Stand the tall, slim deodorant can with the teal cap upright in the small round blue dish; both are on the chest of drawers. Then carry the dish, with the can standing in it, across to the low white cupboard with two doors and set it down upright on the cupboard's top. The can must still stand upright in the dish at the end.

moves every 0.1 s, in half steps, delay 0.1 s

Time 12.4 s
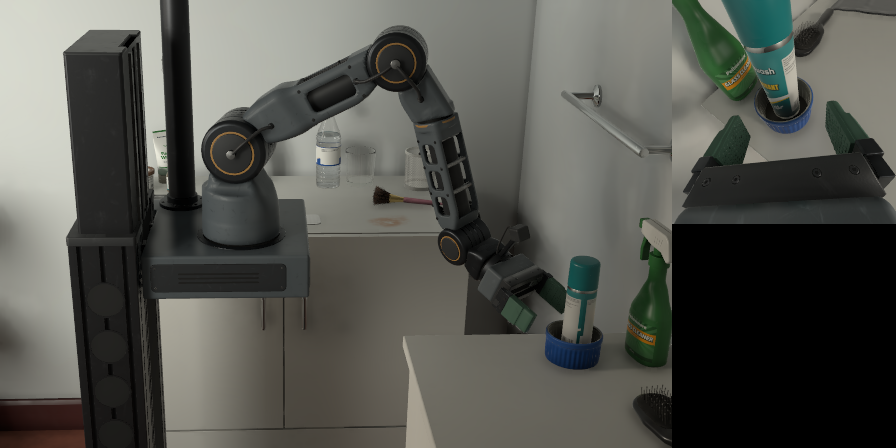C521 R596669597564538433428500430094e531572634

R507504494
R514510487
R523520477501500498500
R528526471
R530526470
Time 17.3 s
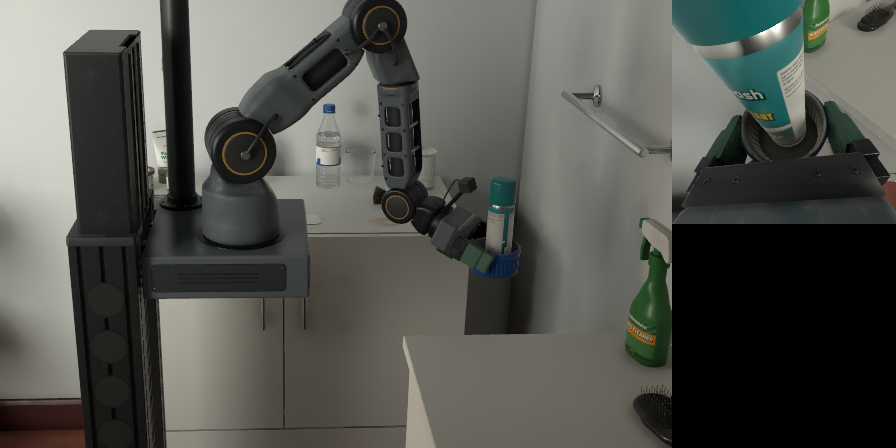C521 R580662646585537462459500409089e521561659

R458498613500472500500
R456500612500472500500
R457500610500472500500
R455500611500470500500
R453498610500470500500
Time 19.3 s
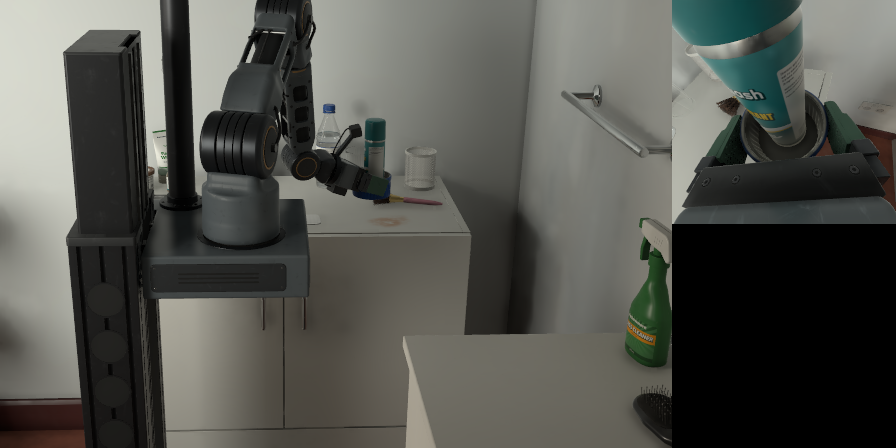C521 R527665759581537545549499413089e479567705

R450514602502482501500
R453522595500482500500
R461530581500484500500
R472544560500488500500
R482552538
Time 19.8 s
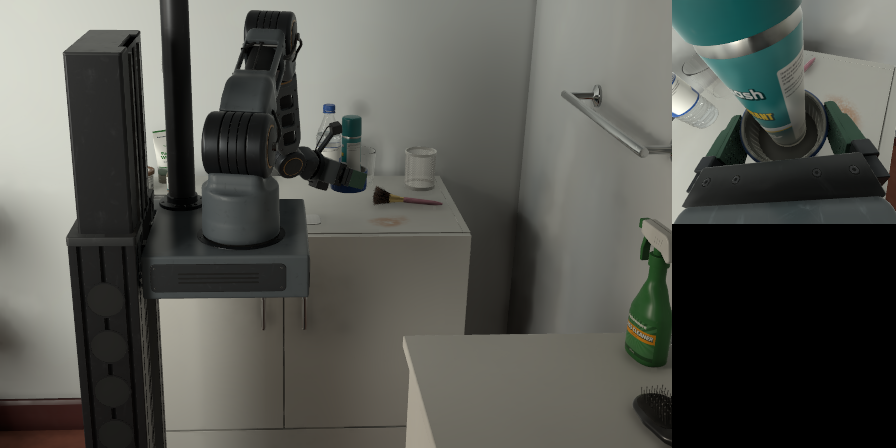C521 R514671784573538558562499422089e473578713

R490546518501496498500
R497530507
R500514500
hold
hold
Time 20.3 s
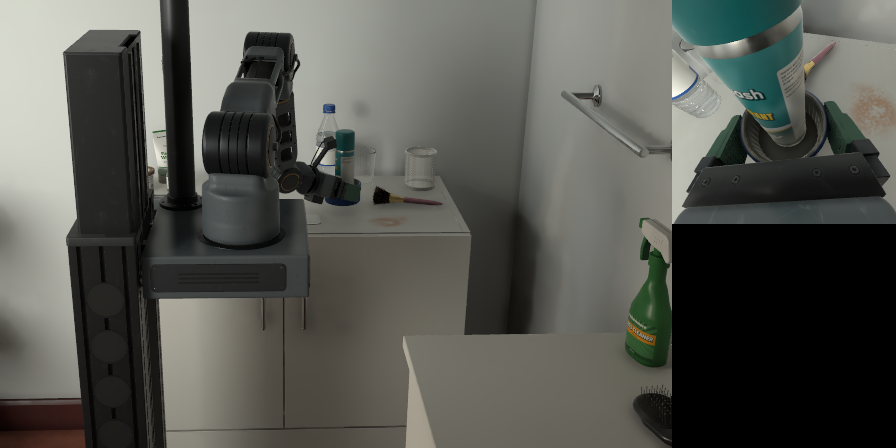C521 R511681789571537560565499424089e472588717

R500498500
R500500500
R500504500
R500508500
R500510500
R500510500
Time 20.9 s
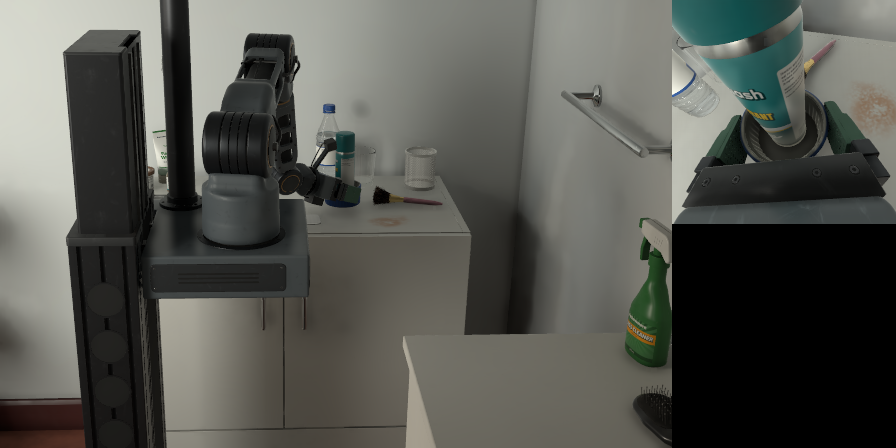C521 R511682789571537560565499424089e472589718

R499510497
R499508497
R500508500
R500510500
R500512500
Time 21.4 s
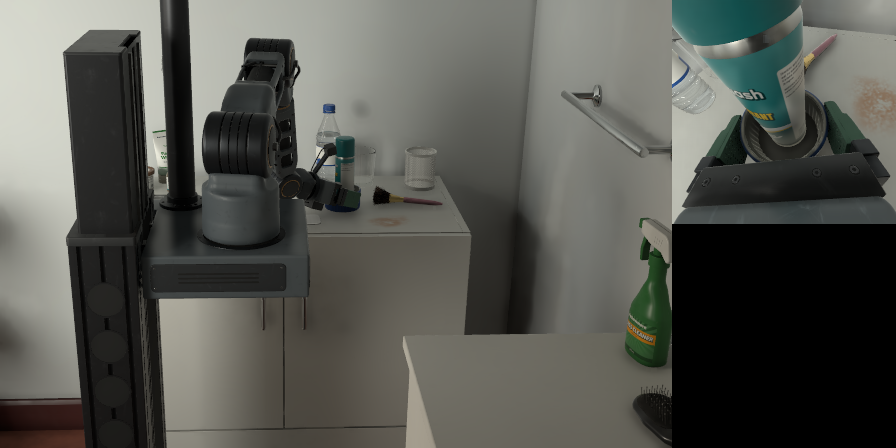C521 R511685789571537560565499424089e472592718

R500510500
R500498500
hold
hold
hold
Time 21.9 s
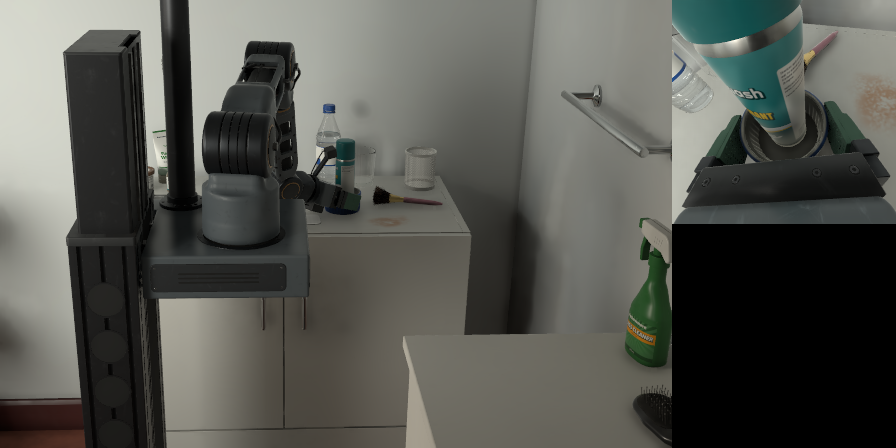C521 R512686789571537560565499424089e473593719

hold
hold
R500498500500500500510
R500500500
hold
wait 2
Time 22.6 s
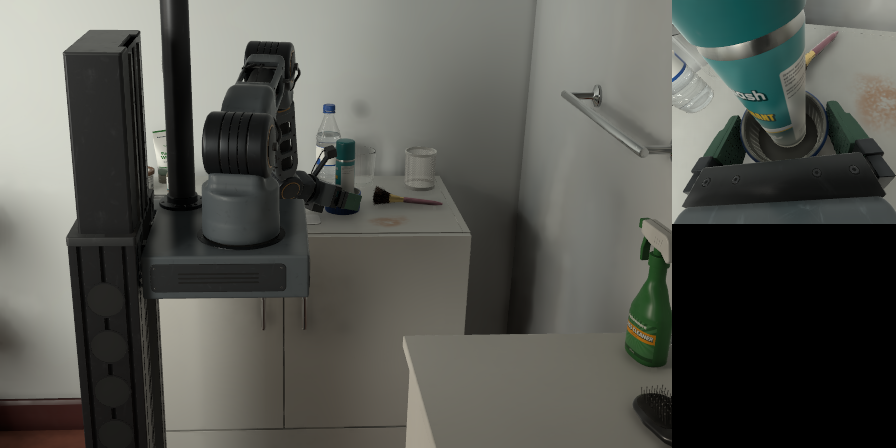C521 R512686789571537560565499424094e473593719

R494498493
R486496487
R473488477
R460482466501500503500
R451470457498500506500
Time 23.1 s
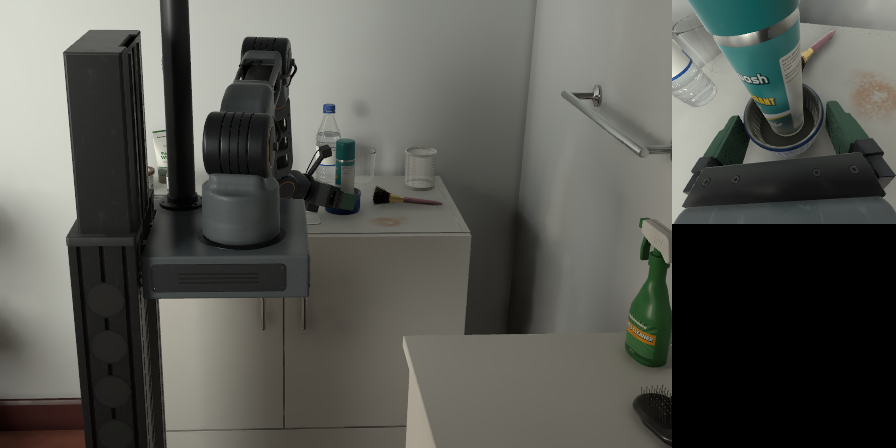C521 R507684786571537560565500424094e471591718

R449454456493502510500
R454444461490502513500
R462440466487500516500
R473450476487500514500
R482466486492500509500
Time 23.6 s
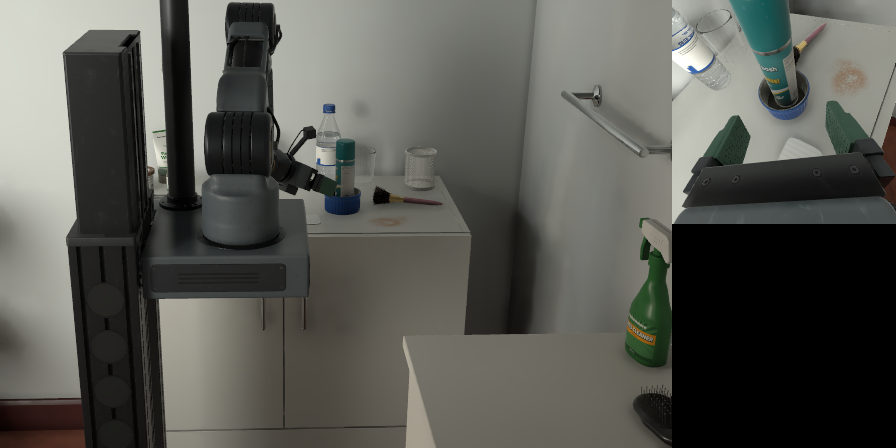C521 R496672776566549557565501424094e464573711

R490482493496500505500
R497492497
hold
R500500500
hold
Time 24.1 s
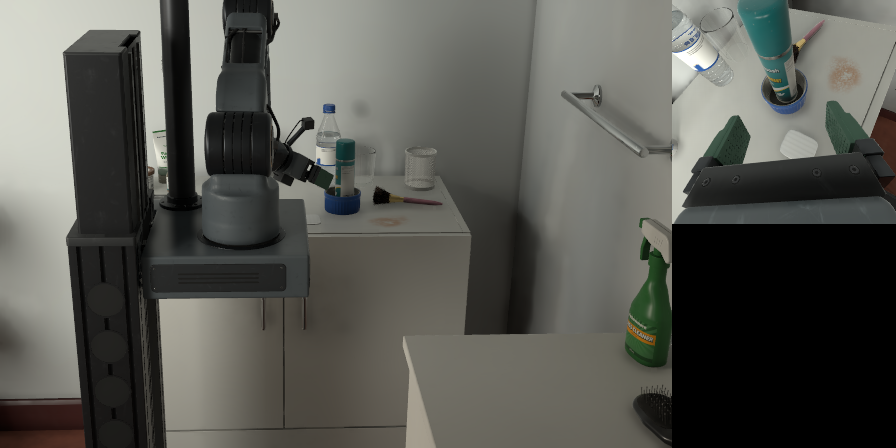C521 R494668774564552556565501424094e463567707

hold
hold
hold
hold
hold
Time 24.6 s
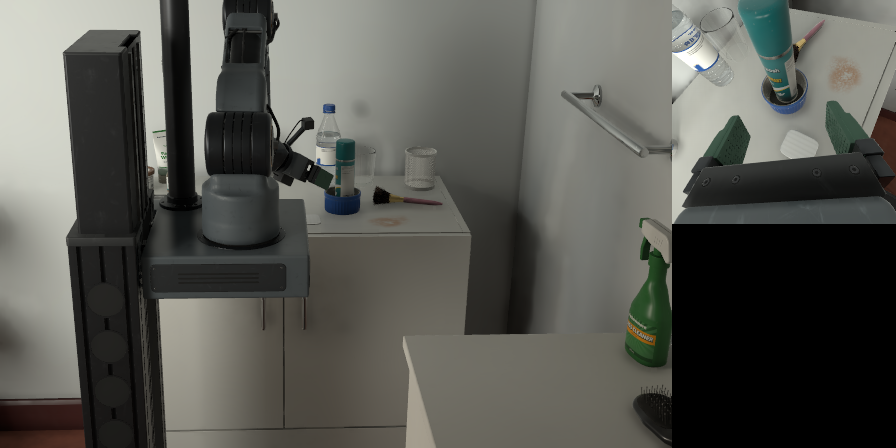C521 R494668774565552556565501424094e463567707

done
